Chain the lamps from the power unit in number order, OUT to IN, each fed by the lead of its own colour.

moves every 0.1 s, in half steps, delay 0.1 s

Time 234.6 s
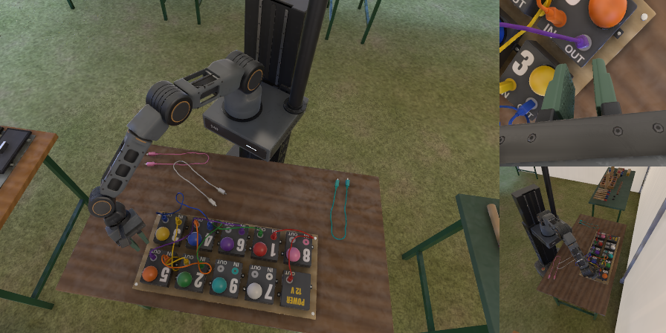C558 R420736325539584462421509439028e450650397

R493422525509548475500
R500422531509546473500
R515426538512544472500
R528432542513542468500
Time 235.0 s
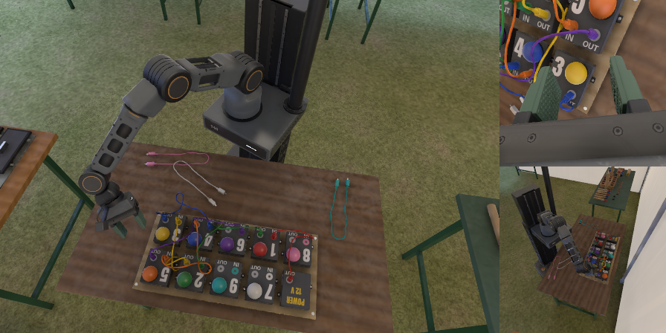C558 R421719331540579454409529470056e453635404

R540444545515540466500
R547452548515538466500
R553462553517538467500
R556470554519538465500
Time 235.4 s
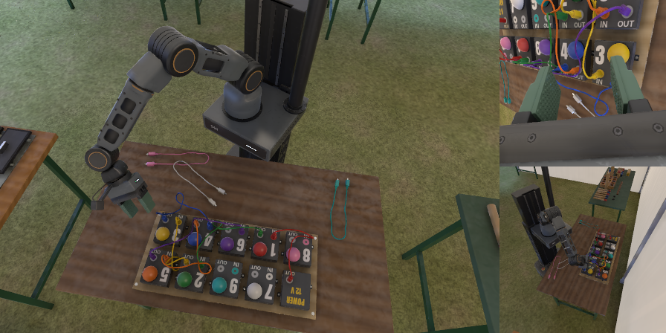C558 R430709342544574449415552502056e459621413

R556478554520536463500
R555484554520534463500
R555488554519534465500
R555492552521536465500
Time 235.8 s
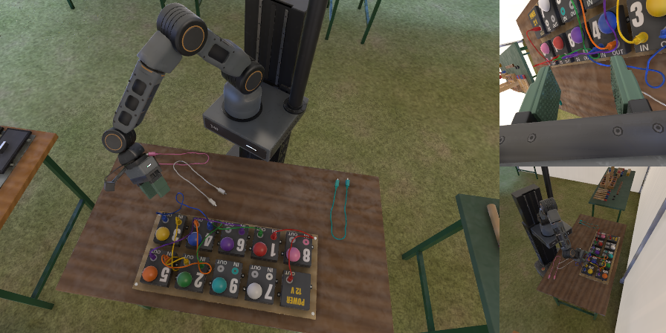C558 R442705353549569447436570531056e465612420

R553496551522536464500
R551500549522534464500
R546508546522532464500
R543516541524532464500
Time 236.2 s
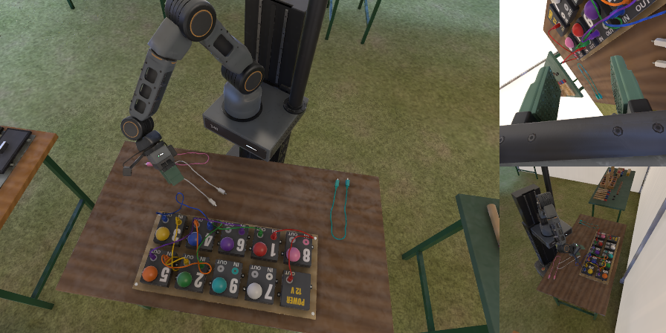C558 R453705364552564444467576556056e469608426

R537524538525532464500
R534530533525530464500
R529536528525530464500
R524542523526530462500
